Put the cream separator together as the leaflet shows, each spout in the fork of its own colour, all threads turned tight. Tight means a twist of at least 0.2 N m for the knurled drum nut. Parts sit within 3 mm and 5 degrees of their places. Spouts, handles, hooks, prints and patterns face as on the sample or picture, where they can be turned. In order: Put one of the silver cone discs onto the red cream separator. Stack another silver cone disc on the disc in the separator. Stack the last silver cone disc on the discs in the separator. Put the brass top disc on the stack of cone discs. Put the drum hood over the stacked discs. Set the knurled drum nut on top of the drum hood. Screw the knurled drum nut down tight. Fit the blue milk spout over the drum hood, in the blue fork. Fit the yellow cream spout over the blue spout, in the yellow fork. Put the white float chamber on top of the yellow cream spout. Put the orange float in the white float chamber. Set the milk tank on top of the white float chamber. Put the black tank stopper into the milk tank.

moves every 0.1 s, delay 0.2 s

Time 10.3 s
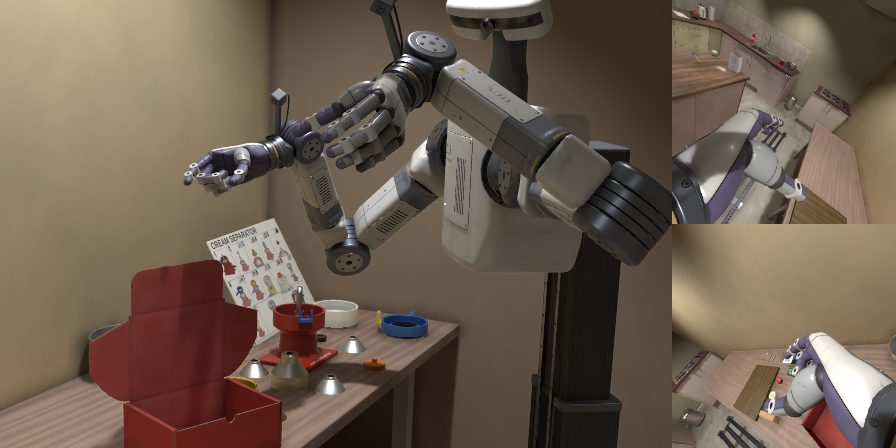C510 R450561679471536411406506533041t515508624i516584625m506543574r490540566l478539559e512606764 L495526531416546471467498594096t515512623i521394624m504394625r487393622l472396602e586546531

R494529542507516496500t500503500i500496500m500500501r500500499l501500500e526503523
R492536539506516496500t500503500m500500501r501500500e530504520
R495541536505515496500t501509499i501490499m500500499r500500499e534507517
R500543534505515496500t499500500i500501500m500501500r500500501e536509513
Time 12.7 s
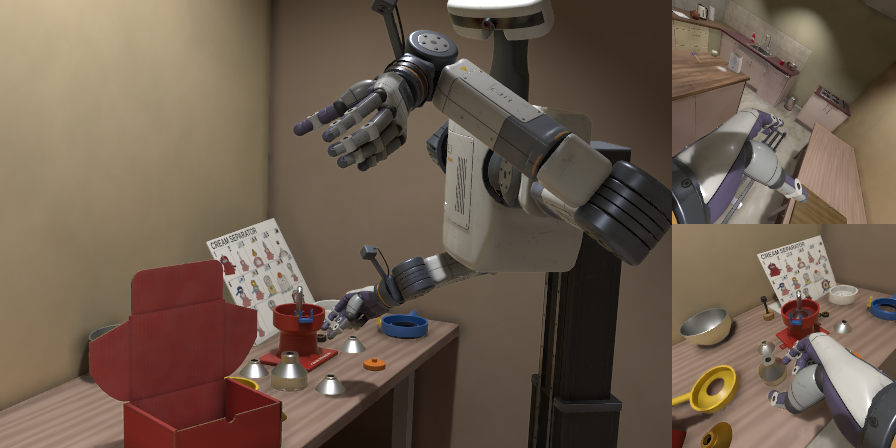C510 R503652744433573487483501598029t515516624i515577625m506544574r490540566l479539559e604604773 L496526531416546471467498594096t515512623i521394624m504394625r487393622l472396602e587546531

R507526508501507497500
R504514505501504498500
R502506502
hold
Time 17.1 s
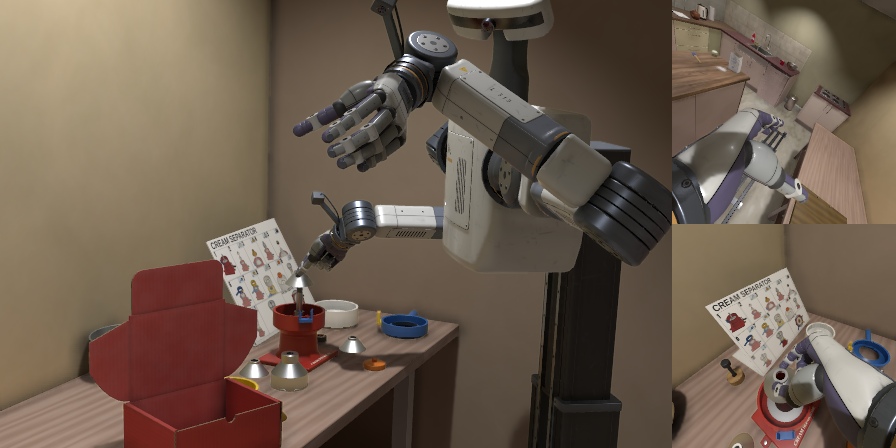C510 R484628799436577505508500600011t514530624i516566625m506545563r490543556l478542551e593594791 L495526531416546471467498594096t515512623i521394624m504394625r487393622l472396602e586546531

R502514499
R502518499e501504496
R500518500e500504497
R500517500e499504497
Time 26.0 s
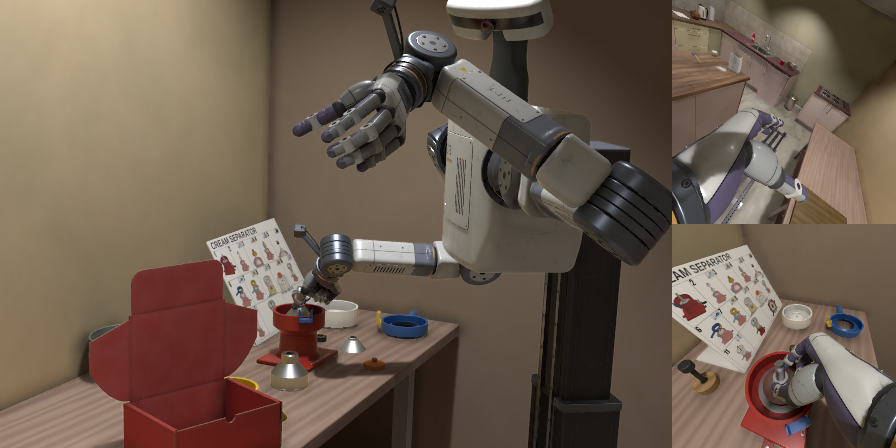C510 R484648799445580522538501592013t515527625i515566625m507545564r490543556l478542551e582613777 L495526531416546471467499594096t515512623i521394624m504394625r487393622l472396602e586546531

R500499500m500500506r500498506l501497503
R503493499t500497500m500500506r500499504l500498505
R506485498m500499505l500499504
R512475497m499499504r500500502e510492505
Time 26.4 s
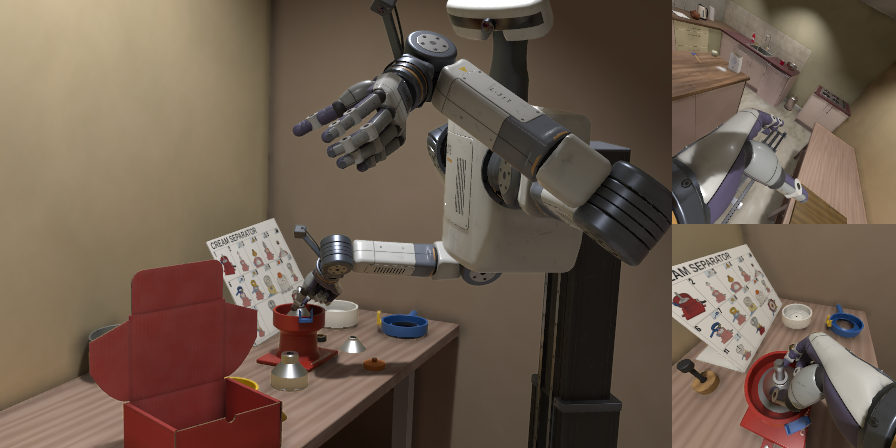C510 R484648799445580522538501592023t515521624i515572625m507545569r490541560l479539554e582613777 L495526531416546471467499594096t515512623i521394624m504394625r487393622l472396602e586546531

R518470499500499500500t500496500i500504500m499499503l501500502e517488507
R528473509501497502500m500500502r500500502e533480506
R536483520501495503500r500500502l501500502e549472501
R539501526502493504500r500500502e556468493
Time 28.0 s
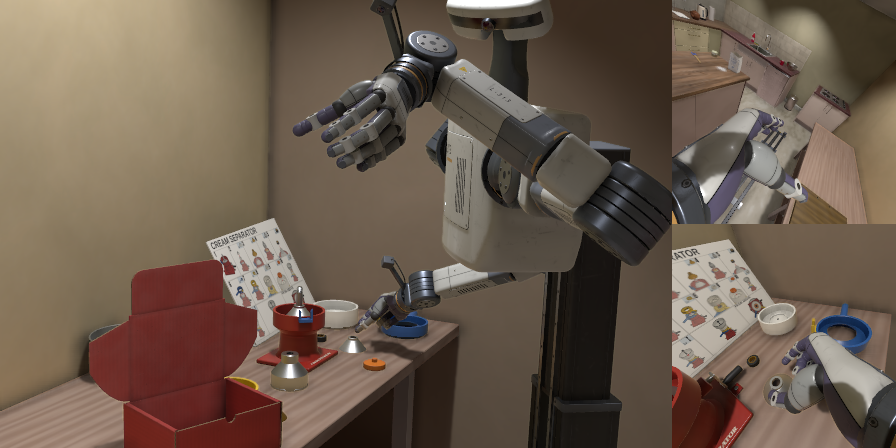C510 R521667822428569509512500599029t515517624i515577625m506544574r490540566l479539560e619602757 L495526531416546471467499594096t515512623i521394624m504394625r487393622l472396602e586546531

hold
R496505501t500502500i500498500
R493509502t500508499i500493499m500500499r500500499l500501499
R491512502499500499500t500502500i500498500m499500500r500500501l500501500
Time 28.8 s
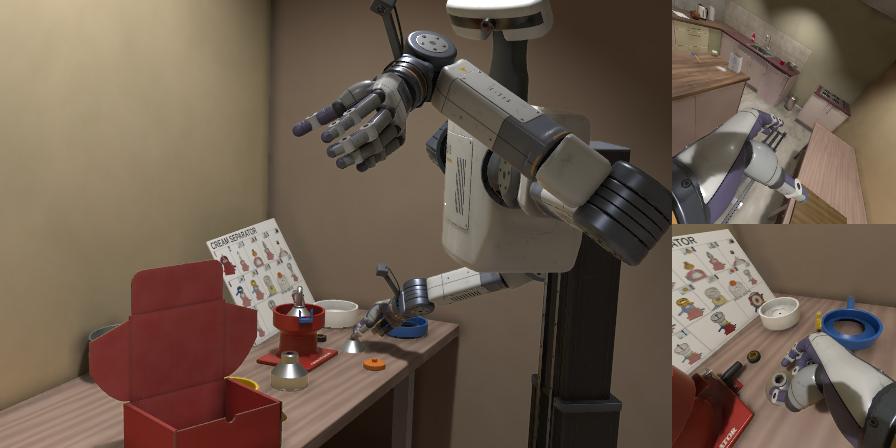C510 R518672823429570509512500599020t515523624i515571625m506543573r490540566l478539559e615605757 L495526531416546471467499594096t515512623i521394624m504394625r487393622l472396602e586546531

Rt500503500
R499500500t500504500i500496500
Rt500505500i500494500
Rt499500500i500498500
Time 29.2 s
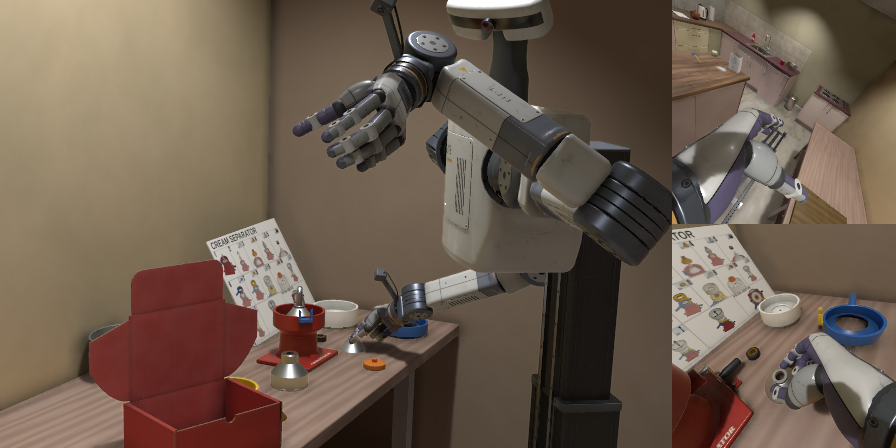C510 R517674822429569509512500599015t515526624i515568626m506543574r490540567l478539560e613608756 L495526531416546471467499594096t515512623i521394624m504394625r487393622l472396602e586546531

Rt500505499i501494498m500500499r500500499l501500499
Rt500510497i501490496m500500497r500500497l501500497
R500499500t501513496i502488496
R501494500m500500497r500500497l501500497
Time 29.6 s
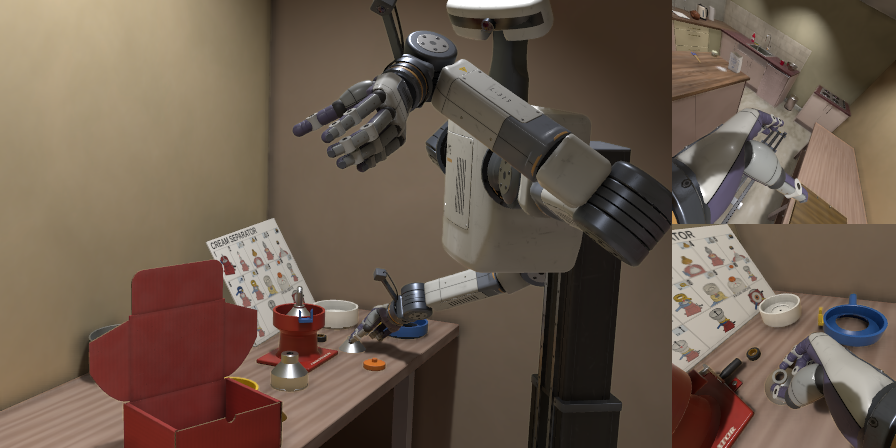C510 R517674822429569509512500599012t515527624i516565625m506543574r490540566l479539559e613608757 L495526531416546471467499594096t515512623i521394624m504394625r487393622l472396602e586546531

R500486500t501510497i501492498m500500497r500500497l501500498
R497475499500499500500t500505499i500495499m500500497r500500497l500500498e510484512
R494466497m500500497r500500497l500500498e512479517
R487459492500498500500m500500497r500500497l500500498e510478520
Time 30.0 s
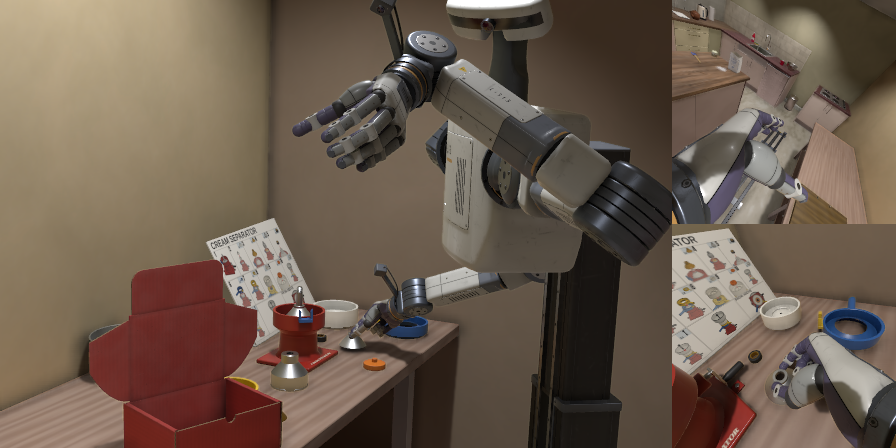C510 R517670822429569509513500599010t515529624i516564625m506544570r490540562l479539556e614606757 L495526531416546471467499594096t515512623i521394624m504394625r487393622l472396602e586546531

R481456488500497500500m500500497l500501498e506480521
R477455486500497500500e502481522
R476455485500497500500t501507499i501494499m500500497r500501498l500501498e499489516
R476454485500497501500t501508498i501492498m500501498e496501504
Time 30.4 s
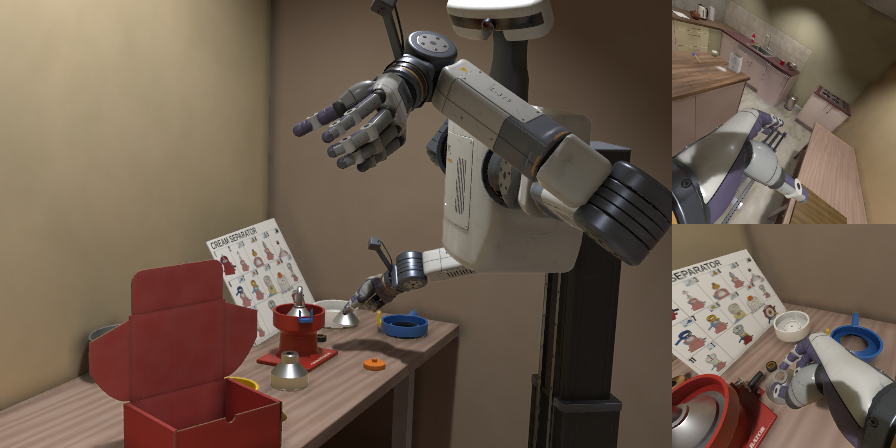C510 R511653818429570506509500600011t515528624i515564625m507544566r490540559l479540553e618597765 L495526531416546471467499594096t515512623i521394624m504394625r487393622l472396602e587546531

R476455485500497501500t501510498i501490498m500501498l500501499e492507502
R473461483500497500500t501508498i501492498r499501499l500501499e486507511
R468469479500497500500t501510497i501490497e479508518
R464482477500497500500t501508498i501492498r500501499e472513517
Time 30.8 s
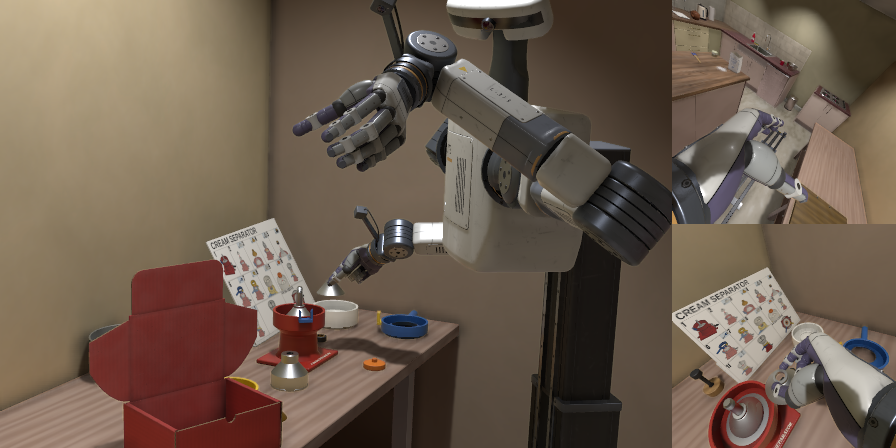C510 R501634812428569504505501600011t515529624i515564625m507545563r490541557l478541552e616596769 L495526531416546471467499594096t515512623i521394624m504394625r487393622l472396602e586546531

R464494478t501506499i501494499r500502499e469518512
R472500482500498500500e474515507
R482501488i501494498e483510504
R492500494e492504502
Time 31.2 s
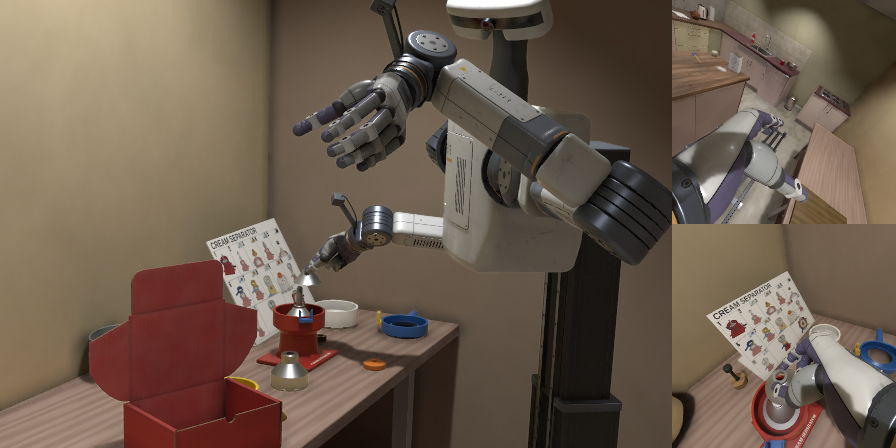C510 R487628802428570501502500600011t515529624i515564626m507545563r490542556l478542551e605601775 L495526531416546471467499594096t515512623i521394624m504394625r487393622l472396602e586546531

Re497502501
R500500500
hold
hold
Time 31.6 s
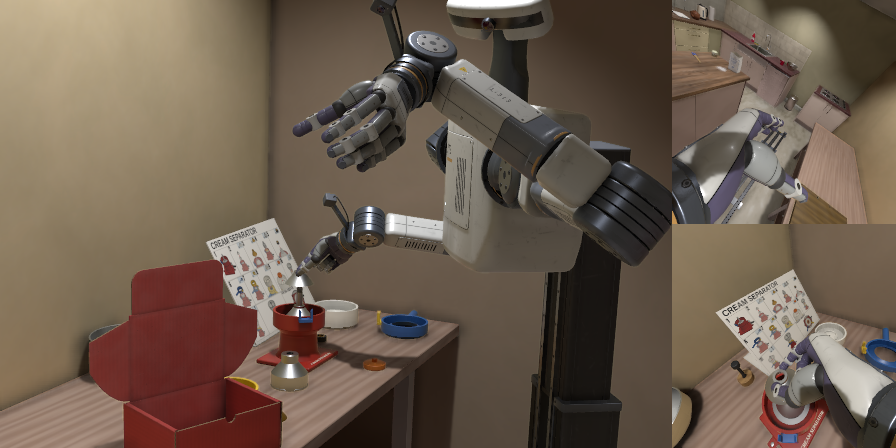C510 R484628800428570500501500600011t515528624i515564625m507545563r490543556l478542551e601604776 L495526531416546471467498594096t515512623i521394624m504394625r487393622l472396602e586546531

R501507500501500500500
R502513499
R501518499501500501500
R500520500e502504493
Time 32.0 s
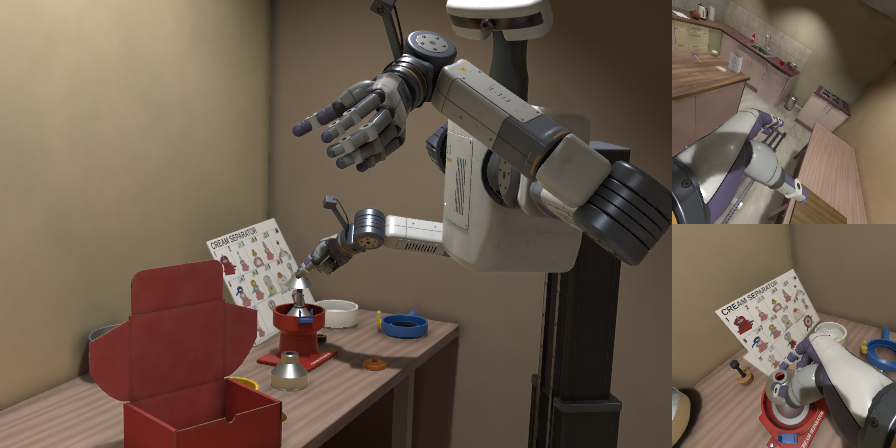C510 R484630800428570501501500600011t515528624i515564625m507545563r490543556l478542551e601604776 L495526531416546471467499594096t515512623i521394624m504394625r487393622l472396602e586546531

R500520500
R500520500
R501522500
R500522500t501505499i501496499
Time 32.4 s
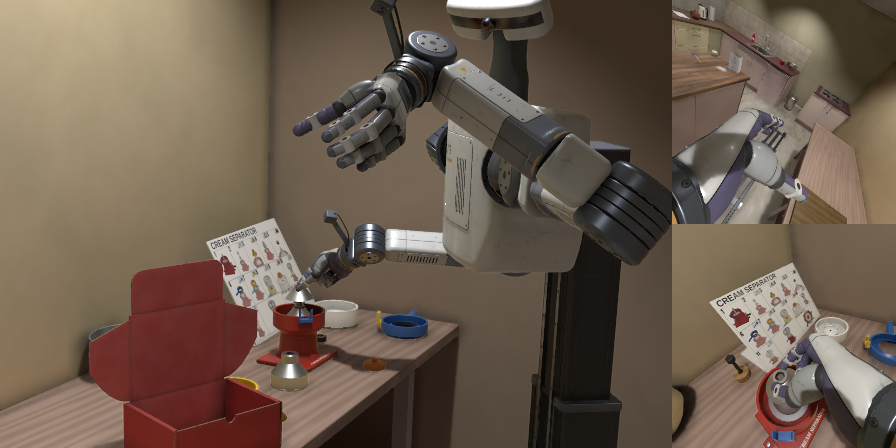C510 R484639800428569501501499600011t515528624i515564625m507545563r490543556l478542551e602607771 L495526531416546471467499594096t515512623i521394624m504394625r487393622l472396602e586546531

R500518500t500502500i500499500
R500512500t500499500i500501500
Rt500497500i500503500
Rt500495500i500505500
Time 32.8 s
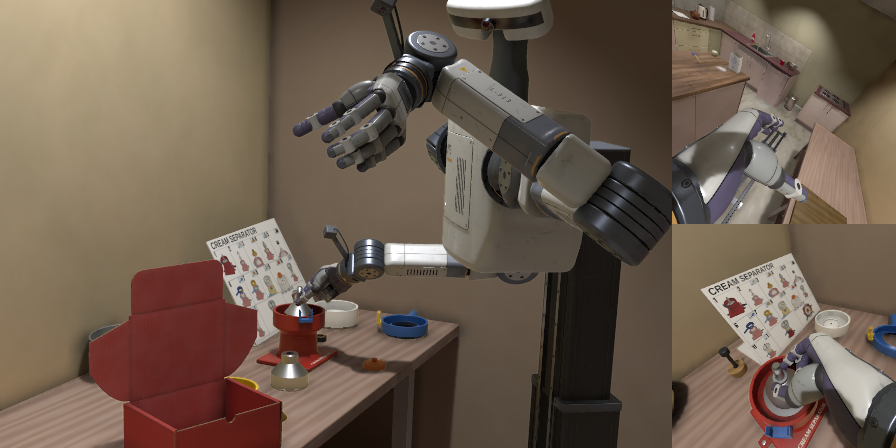C510 R484646800427569501501499600012t515528624i516565625m507545563r490543556l478542551e601610768 L495526531416546471467498594096t515512623i521394624m504394625r487393622l472396602e586546531

Rt500493500i500507500m500499505r500498503l500498504
R501499500m500500506r500498506l500499503e501497505
R504493500t500497500m500500506r500499504l501498506e505493506
R509485499m500500506r500500502l501500503
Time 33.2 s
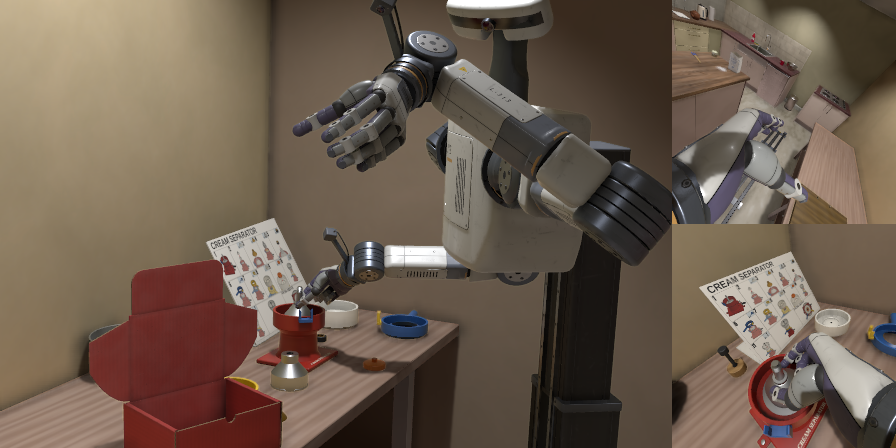C510 R484647799428569501501499600022t515521624i516572625m507544567r490541559l478540554e601610768 L495526531416546471467499594096t515512623i521394624m504394625r487393622l472396602e586546531

R514475495500498500500r500500502l500500503
R516469487500496500500t500496500i500504500m500499503l500500502
R508474471500492500500m500500502r500500502e515484505
R497484457500488500500r500500502e507490505
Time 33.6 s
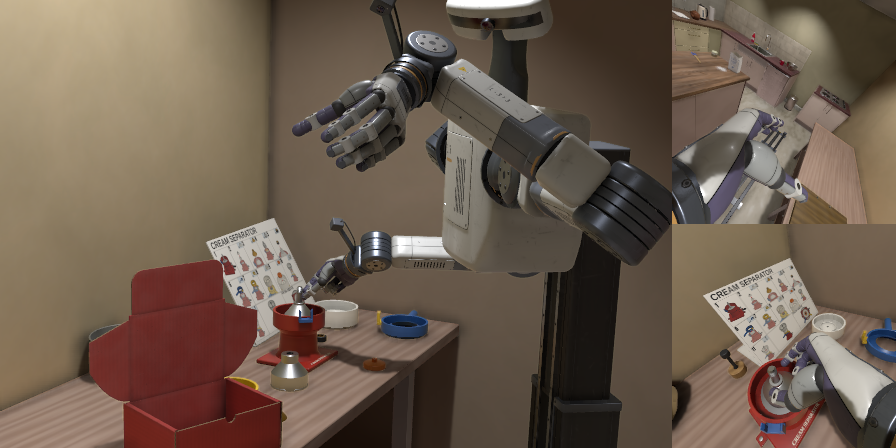C510 R488639798428569500499499600023t515520624i516573625m507544573r490541562l478540557e605606769 L495526531416546471467499594096t515512623i521394624m504394625r487393622l472396602e586546531

R490494448500485500500r500500502l501500501e501497504
R488499447500484500500r500500502e497501502
R488504446499483499500e495504501
R489508447499483500500r500499501e492505500
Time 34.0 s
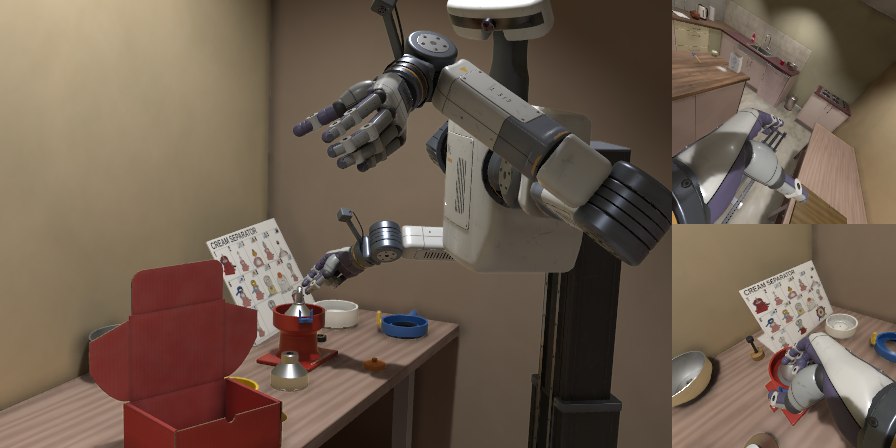C510 R487633777429569486479499598029t515516624i515577625m507544574r490541565l479540559e609602771 L495526531416546471467499594096t515512623i521394624m504394625r487393622l472396602e586546531

R489514449500484500500r500499501e491508500
R489517450500484500500e488510499
R489519450500484500500e486511499
R489521451500484500500
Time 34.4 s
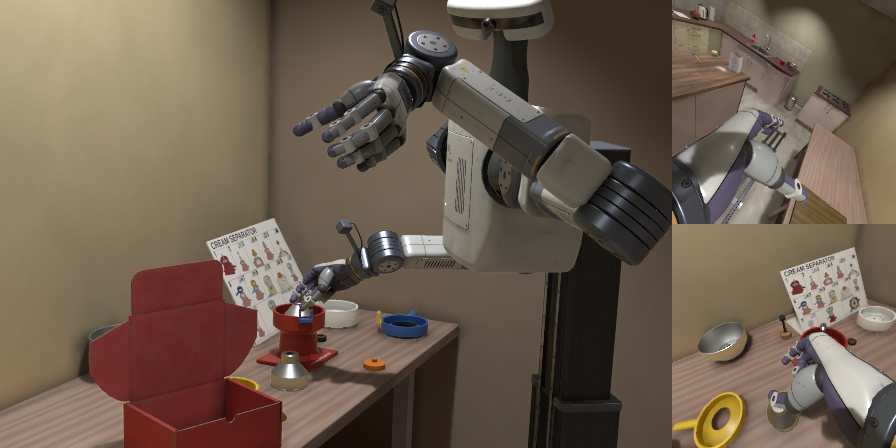C510 R483638754435570470457499590029t515516624i515577625m507544574r490540566l479540559e605606770 L495526531416546471467498594096t515512623i521394624m504394625r487393622l472396602e586546531

R489524452500484499500
R490527453499484499500
R490529455499484500500e480511500
R490532457500484500500e477511501
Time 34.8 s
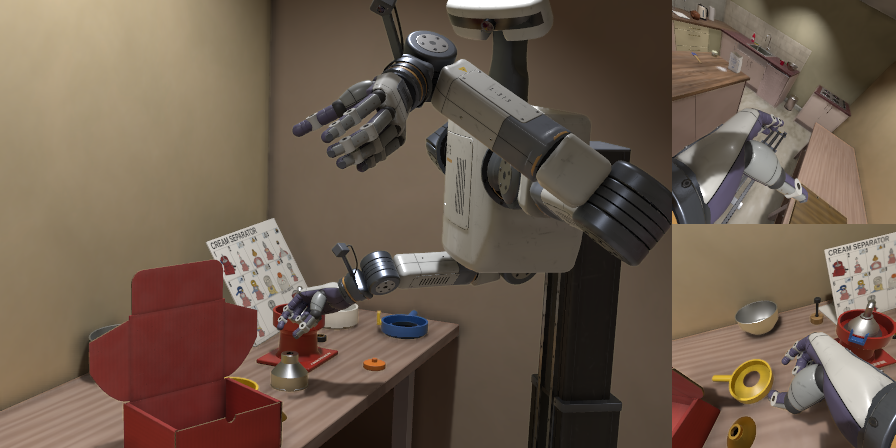C510 R479648733444570456438499578029t515516624i515577625m507544574r490540566l479540559e598612768 L495526531416546471467499594096t515512623i521394624m504394625r487393622l472396602e586546531

R491533461500485500500
R492532466500486499500
R494524474500489499500
R496515484500493500500
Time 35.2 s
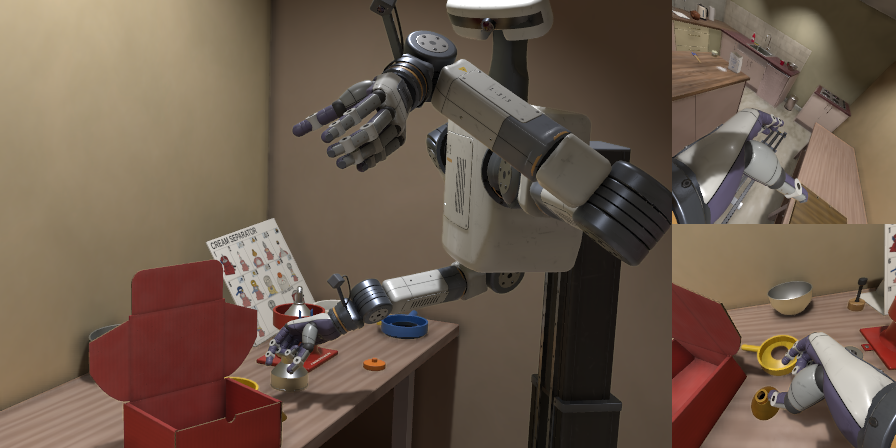C510 R477660718453570446424499565029t515516624i515577625m507544574r490540566l479540559e591615768 L495526531416546471467499594096t515512623i521394624m504394625r487393622l472396602e586546531

R499508492
hold
hold
hold
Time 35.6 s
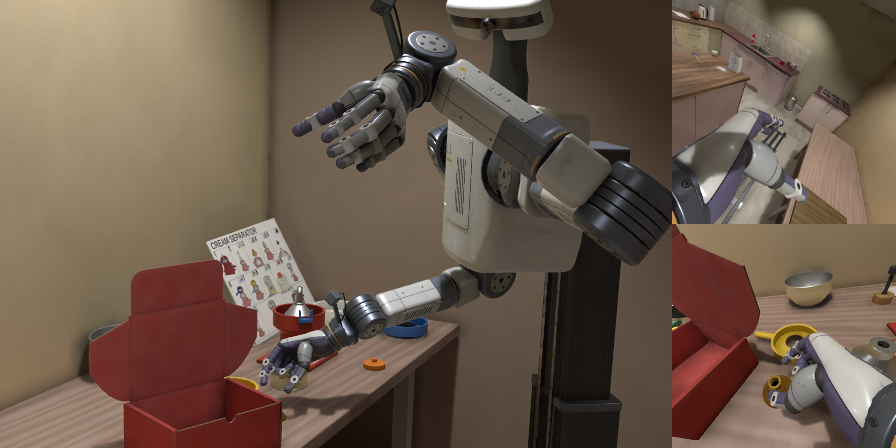C510 R476666711458570442419499558029t515516624i515577625m507544574r490540566l479540559e586618766 L495526531416546471467499594096t515512623i521394624m504394625r487393622l472396602e586546531

hold
R497504497t500505500i500496500
R495509494499500499500
R495512493i500496500
R496512495t500504500i500497500m500500499
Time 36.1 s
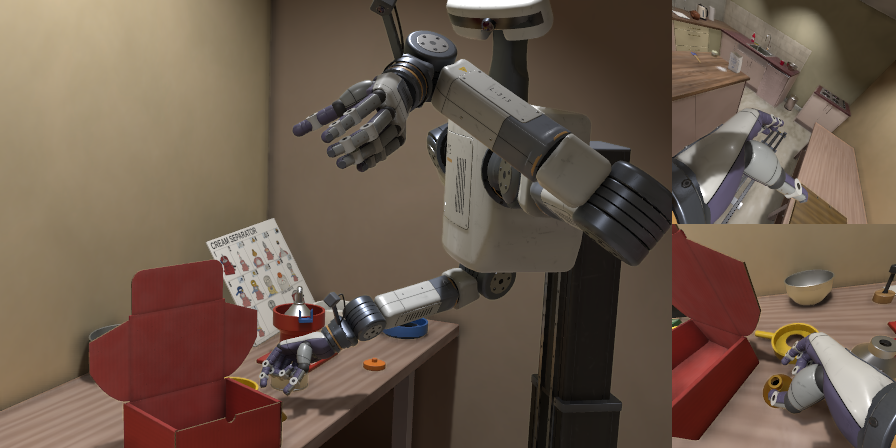C510 R475668710459570442419500558024t515520624i515574625m507544574r490540566l479540559e585619765 L495526531416546471467499594096t515512623i521394624m504394625r487393622l472396602e586546531

R497511496t500504500i500497500m499500500
R498510497t500504500i500496500
Rt500504500i500496500
Rt499505500i499496500
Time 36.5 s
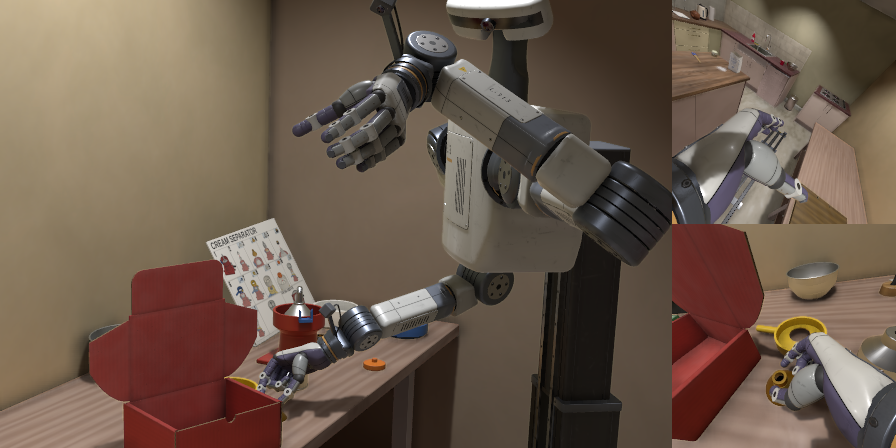C510 R473672708459570441419501558019t515523625i516571625m506544574r490540566l479540559e584621762 L495526531416546471467498594096t515512623i521394624m504394625r487393622l472396602e586546531

R500500500i499496500
Rt500505500i500496500
Rt500505500i500495500
Rt501505499i501495499
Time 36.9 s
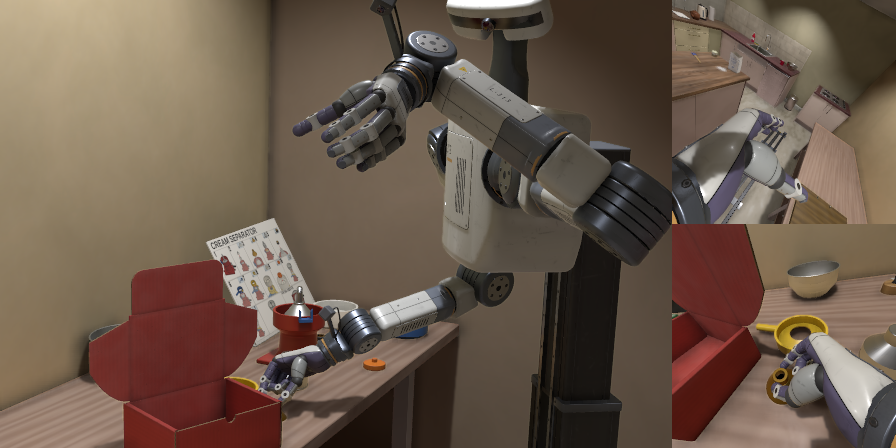C510 R473673708459570441419501558012t515528625i515567626m506544574r490540566l479540559e584622761 L495526531416546471467499594096t515512623i521394624m504394625r487393622l472396602e586546531

Rt501510497i502489497m501500497r500500497l500500498
R500499500t501516494i502483494
R500493500m500500497r500500497l500500497e498498506
R500484502500502500500t502517495i502483495m500500497r500500497e499497508
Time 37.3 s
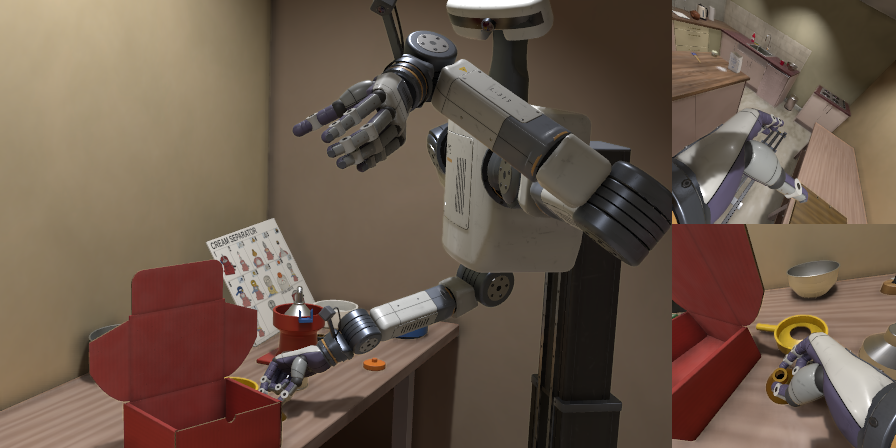C510 R473673708459570442419501558009t515530624i516565625m507544572r490540564l479540558e584622761 L495526531416546471467499594096t515512623i521394624m504394625r487393622l472396602e586546531

R501475508500506500500m500500497r500500497l501501498
R503470517500509500500m500500497r500500497l501501498
R506470531500512500500
R507473542500514500500m500500497r500501497l500500498
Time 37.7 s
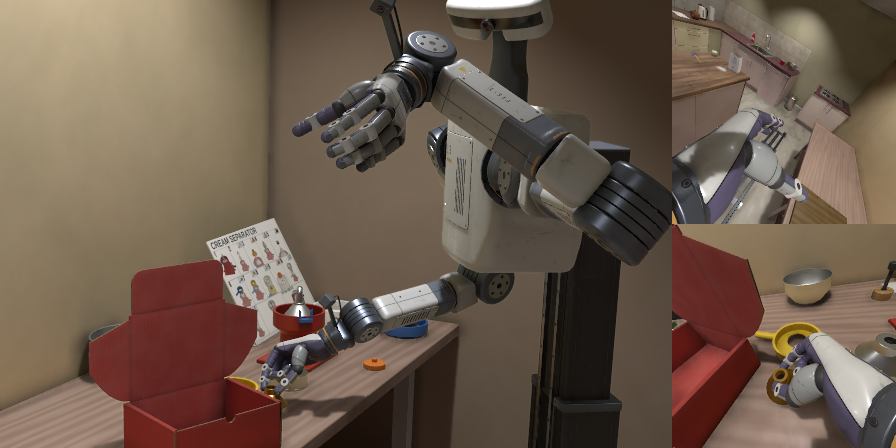C510 R473665710456570444422501563009t515530624i515565625m507544569r490540561l479540555e585621763 L495526531416546471467499594096t515512623i521394624m504394625r487393622l472396602e586546531

R508475547500515500500e519488508
R507475548500515500500m500500497r500501498l500500498e517487509
R507475549501515500500e515487508
R507475548501515500500m500501498r499501498l500501498e514488507
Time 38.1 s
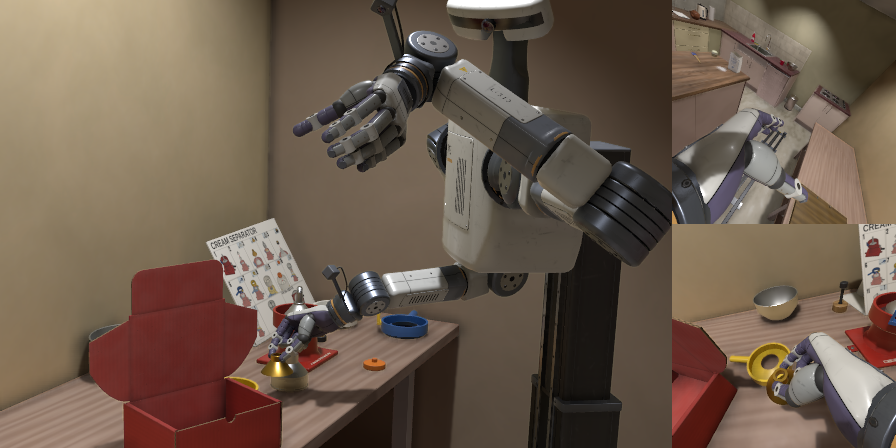C510 R476654728446570454436501577009t515530624i515565625m507544566r490541558l479540553e592616765 L495526531416546471467498594096t515512623i521394624m504394625r487393622l472396602e586546531

R508475547500515500500
R507475548500514500500
R507475549500514500500m500500499r500502499e508490508
R507475548500515500500e505491508
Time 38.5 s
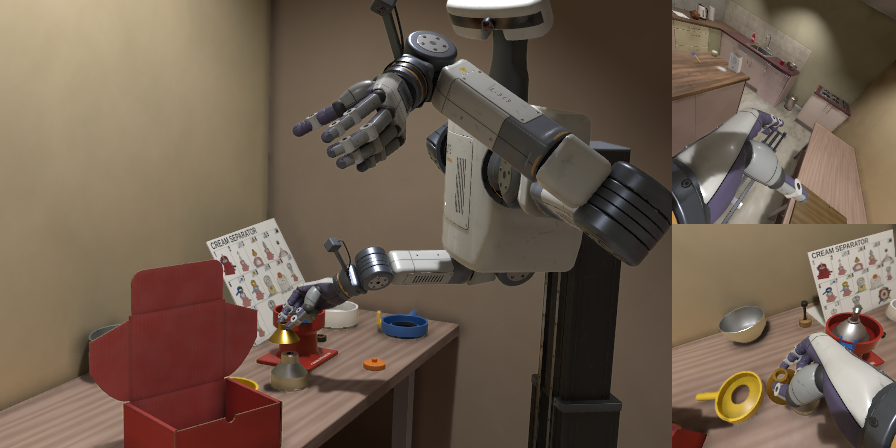C510 R478642751437570468456501590009t515530624i515565625m507545563r490542556l478541551e599610770 L495526531416546471467498594096t515512623i521394624m504394625r487393622l472396602e586546531

R507475548500515500500e504492508
R507476548501515500500e502494507
R507479549501515500500e500495507
R507483550501515500500e499496506
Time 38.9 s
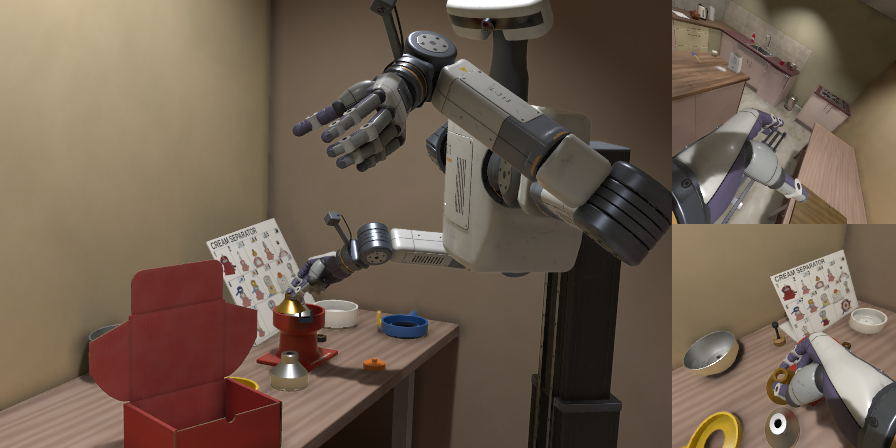C510 R480633770432570480473501596009t515530624i515565625m507545563r490543555l478542551e601607773 L495526531416546471467499594096t515512623i521394624m504394625r487393622l472396602e586546531

R507491549500515500500e498498504
R506497546500513500500e498500502
R505500535500510500500e497501501
R503501523501507500500e498501501
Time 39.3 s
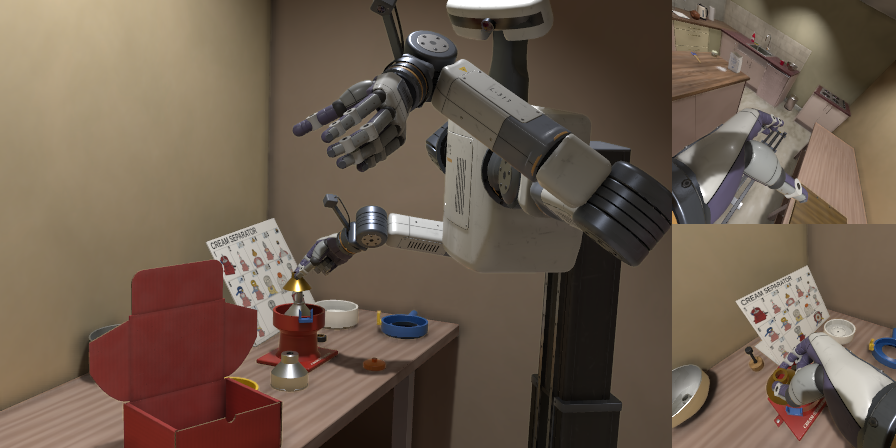C510 R483627791429570495494501600009t515530624i515565625m507545563r490543555l478542551e601605775 L495526531416546471467498594096t515512623i521394624m504394625r487393622l472396602e586546531

R501501511e498501500
R500500503
hold
hold
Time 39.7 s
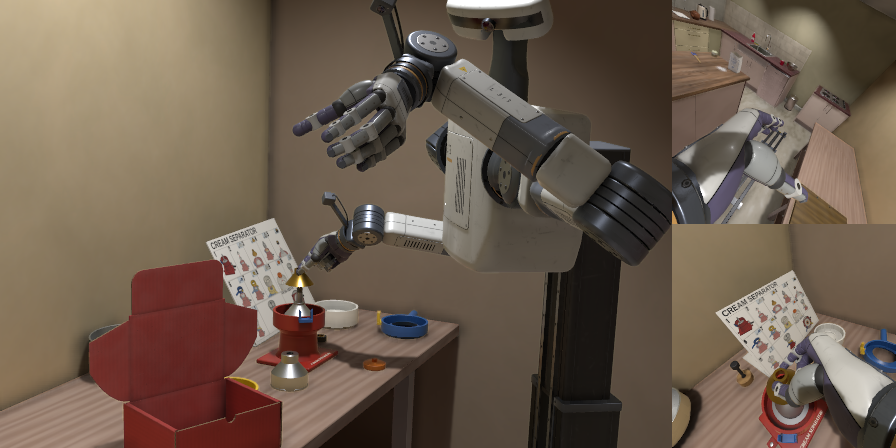C510 R484627800429570501502500600009t515530624i515565625m507545563r490543555l478542551e600605776 L495526531416546471467499594096t515512623i521394624m504394625r487393622l472396602e586546531

hold
R501506499501500501500
R501512498501500502500
R501517498
R501518499
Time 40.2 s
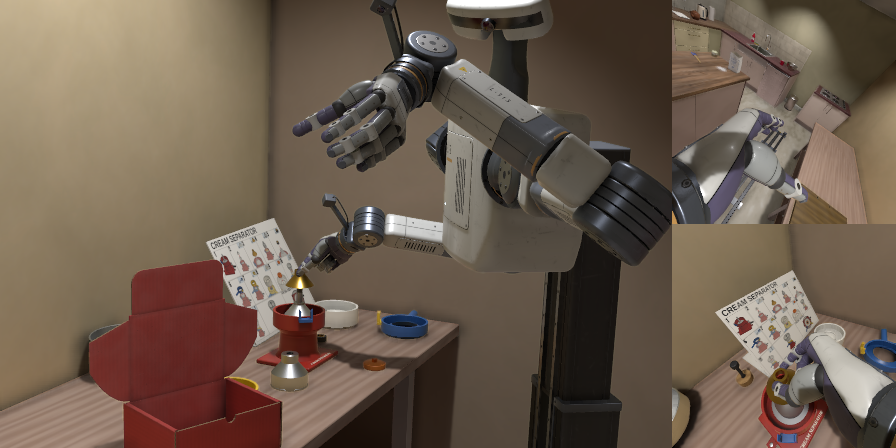C510 R484630799428570502502499600009t515530624i515565625m507545563r490543555l478542551e601606774 L495526531416546471467499594096t515512623i521394624m504394625r487393622l472396602e586546531

R501519500e501504494
R500517500e500503496
R500518500e500504494
R500518500t501512497i502487496e499505492
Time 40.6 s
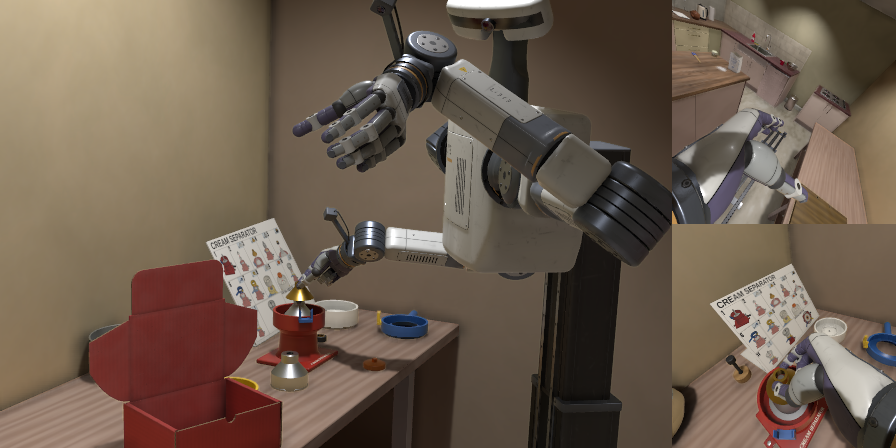C510 R484636799428569502502499600009t515530624i515565625m507545563r490543555l478542551e602608771 L495526531416546471467499594096t515512623i521394624m504394625r487393622l472396602e586546531

R500515500t501504499i501495499e499504494
R500510500t500499500i500501500e499503496
R500505500t500497500i500503500e500502498
Rt500495500i500505500e500501500
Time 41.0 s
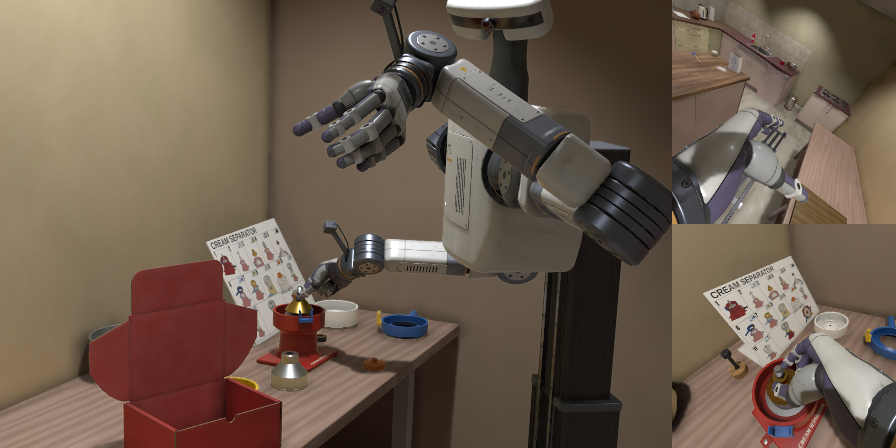C510 R484643799428569502502499600011t515529624i515565626m507545563r490543555l478542551e601610768 L495526531416546471467499594096t515512623i521394624m504394625r487393622l472396602e586546531

Rt500491500i500508500m500499505r500498504l500499504
R501499500t500493500i500506500m500498507r500499503l500499503
R504493500t500496500i500503500m500498508r500498506l501498505
R508486499m500500506r500499503l500500503
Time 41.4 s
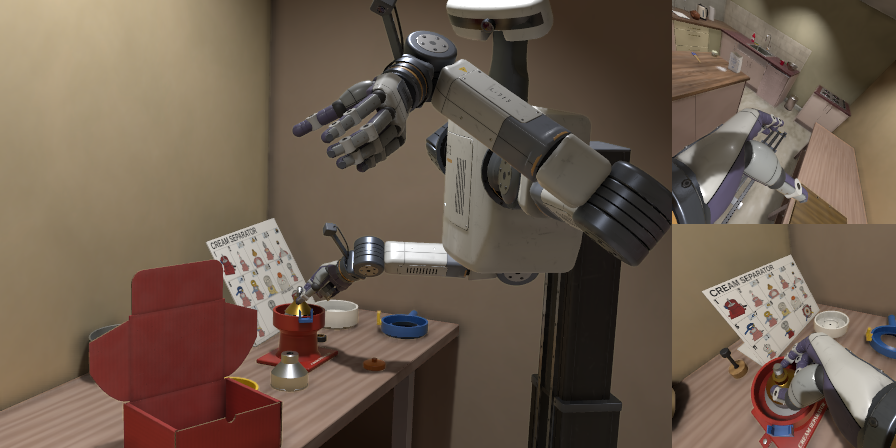C510 R484644799428569502502499600021t515522624i515572626m507544565r490542558l478541553e601610768 L495526531416546471467499594096t515512623i521394624m504394625r487393622l472396602e586546531

R513476497i500499500m500501504l500500503e514486504
R516470492500498500500t501495500i500505500m500501503r500500502l500500503e518482506
R510470479500495500500t501490500i500510500l500500502e514485505
R501478465500492500500i500509500r500500502e507493502
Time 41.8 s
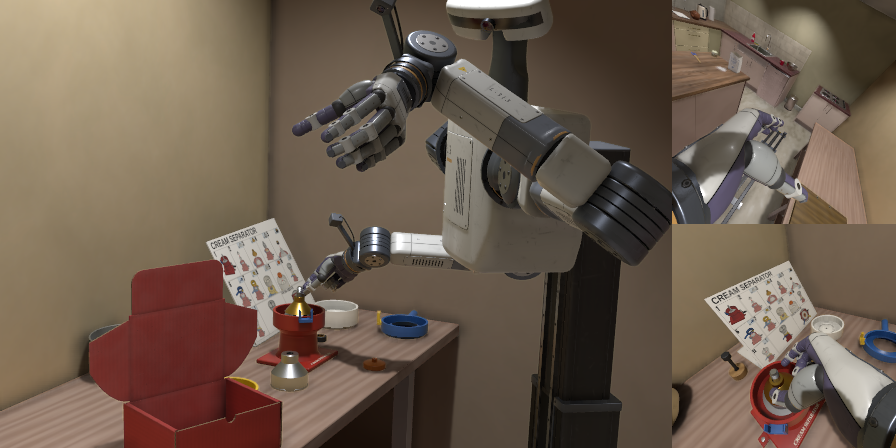C510 R489635798428569501501499600025t515519624i515574626m507543573r490541562l478540557e607605769 L495526531416546471467499594096t515512623i521394624m504394625r487393622l472396602e586546531

R494493456500490500500r500500502l501500501e502500498
R491508454500488499500r500500502e499505494
R491520456500488499500r500500502e498508490
R492528458499489500500l500499501e498509488
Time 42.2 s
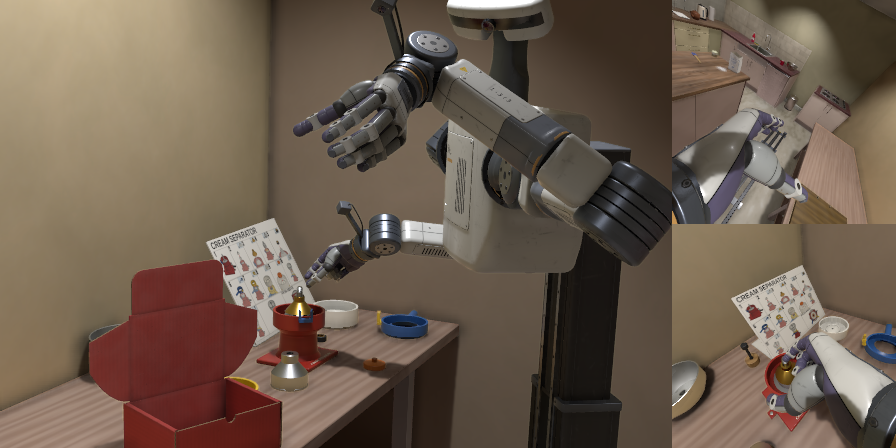C510 R488631781429570492487499599038t515510624i515583626m507543574r490541565l479540559e608604769 L495526531416546471467498594096t515512623i521394624m504394625r487393622l472396602e586546531

R493534462499489500500
R493538466499489500500
R494539473500489499500
R496537478500490499500e496505495
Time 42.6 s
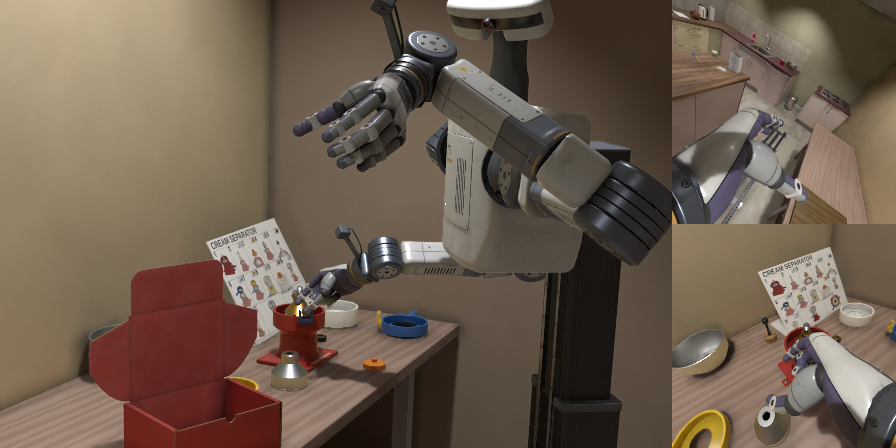C510 R486642766431570481474500596038t515510624i515583626m507543574r490541566l478539560e608607765 L495526531416546471467498594096t515512623i521394624m504394625r487393622l472396602e586546531

R498528484500493500500e497503498
R499518490499496500500e498502498
R499509496
R499503499500499500500
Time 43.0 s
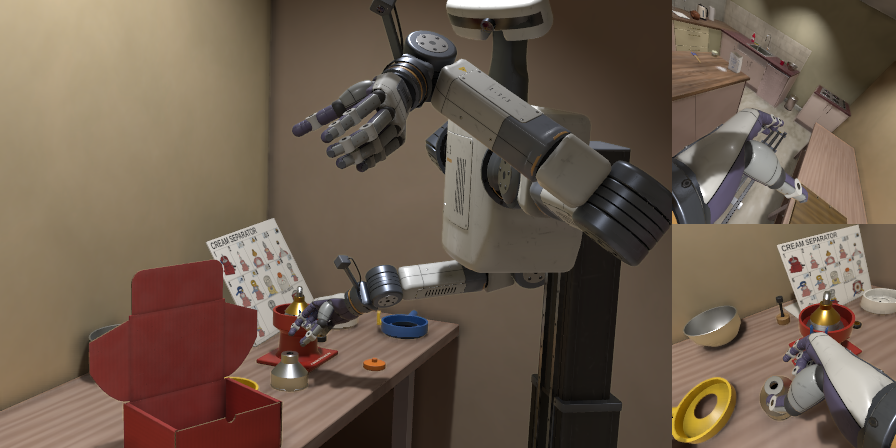C510 R485656757434570474462500593038t515510624i515583626m507543574r490541566l478539560e607610761 L495526531416546471467499594096t515512623i521394624m504394625r487393622l472396602e586546531

R500500500
hold
hold
R497505499t500505500i500495500
R494510498
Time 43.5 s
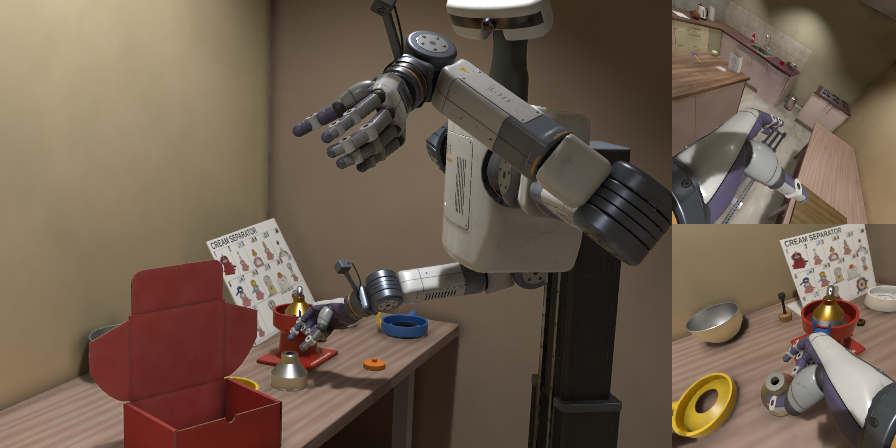C510 R484657756434570472461500592038t515510624i515583626m507543574r490541566l478539560e606611761 L495526531416546471467499594096t515512623i521394624m504394625r487393622l472396602e586546531

R492512497500500499500
R493513498t500506500i501495500m500500499l501500499
R495512498t500503500i500495500m499500500
R497510498t500503500i500495500
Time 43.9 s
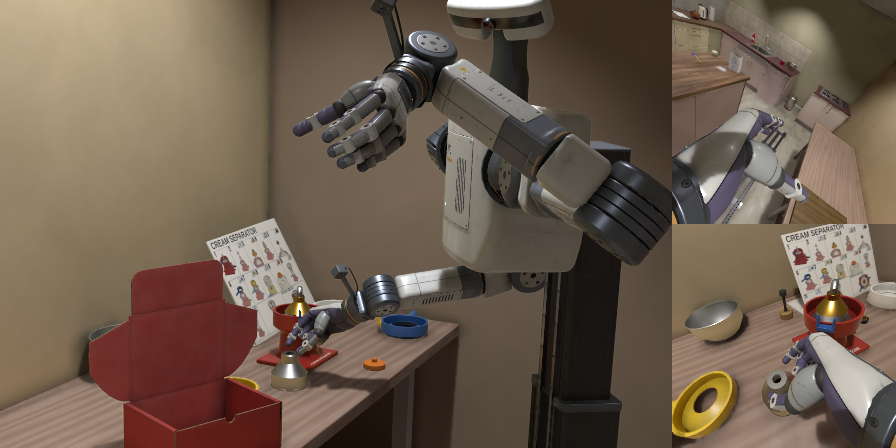C510 R482661755435571472461500592031t515515624i515578626m507543574r490541566l478539560e603614759 L495526531416546471467498594096t515512623i521394624m504394625r487393622l472396602e586546531

R499506499t500504500i500495500m500500501
Ri500494500
Rt500504500i500494500l500500501
Rt500504500i500499500
